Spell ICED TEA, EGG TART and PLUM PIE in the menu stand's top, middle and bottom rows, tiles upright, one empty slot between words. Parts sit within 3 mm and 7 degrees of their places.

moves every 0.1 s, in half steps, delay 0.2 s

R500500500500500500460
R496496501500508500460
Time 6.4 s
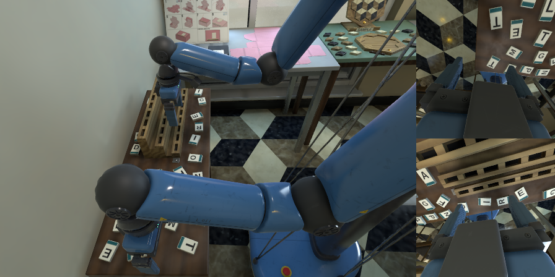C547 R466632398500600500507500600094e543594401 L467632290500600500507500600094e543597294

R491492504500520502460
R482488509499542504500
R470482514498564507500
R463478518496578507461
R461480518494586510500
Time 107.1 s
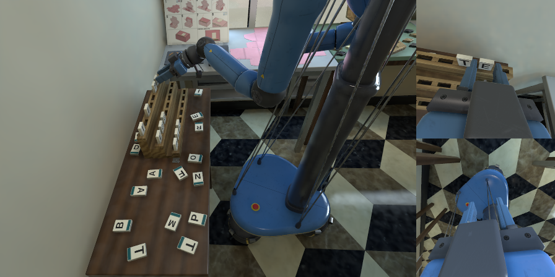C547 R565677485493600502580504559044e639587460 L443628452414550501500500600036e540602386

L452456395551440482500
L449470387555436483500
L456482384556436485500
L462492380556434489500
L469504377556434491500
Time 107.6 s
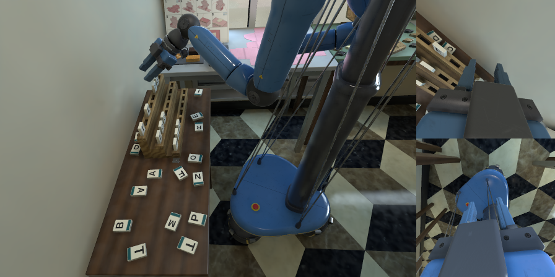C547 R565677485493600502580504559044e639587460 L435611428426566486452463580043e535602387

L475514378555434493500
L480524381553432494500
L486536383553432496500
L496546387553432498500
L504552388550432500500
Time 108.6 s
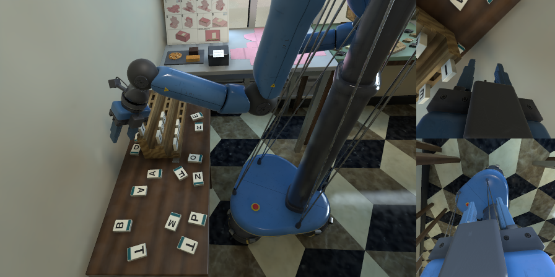C547 R565676485493600502580504559044e639587460 L427627366451586491434456439043e532602377

L538576424544432505500
L533568442534446504500
L524550467520468502500
L512530485508484501500
L504512497
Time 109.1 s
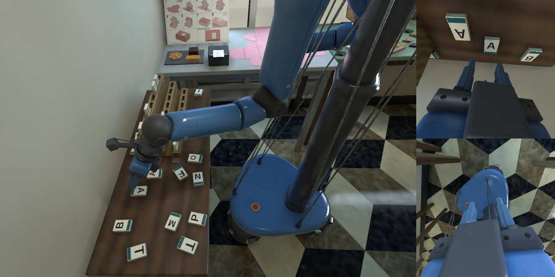C547 R565676485493600502580504559044e639587460 L437649341450587500495496400043e539603375

hold
hold
hold
L500514502
L498528502
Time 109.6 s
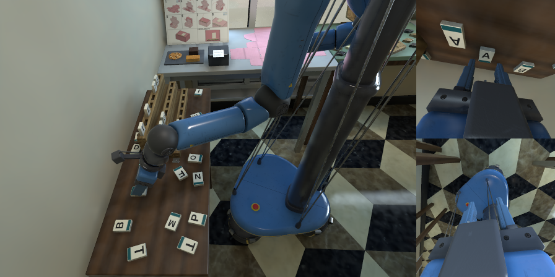C547 R565677485493600502580504559044e639587460 L439653340450587499502500400043e540603375

L500532502
L500526502
L500518500
L500508500500500500472
hold
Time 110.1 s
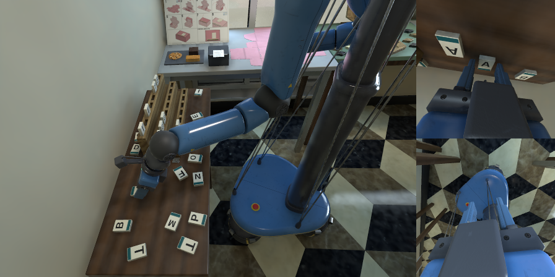C547 R565676485493600502580504559044e639587460 L438659340450587499502500400043e540603375

hold
hold
hold
hold
L500498500
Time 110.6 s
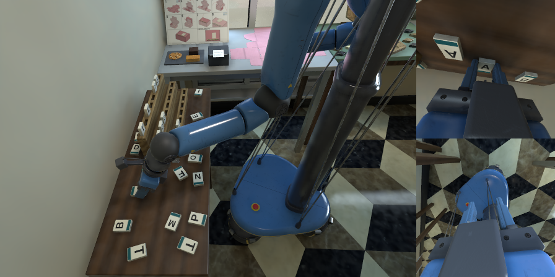C547 R565676485493600502580504559044e639587460 L438660340450587499502500400031e540603375

L498484504498504500500
L492466513492512499500
L482442532480530498500
L472420551468546498500
L470412567462554497500
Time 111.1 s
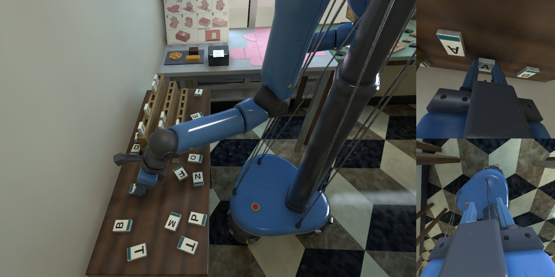C547 R565676485493600502580504559044e639587460 L438656341450587499497497400030e540603375

L471414575458558497500
L474414579456560497500
L480416584456560499500
L487422589456558499500
L491426592454558500500
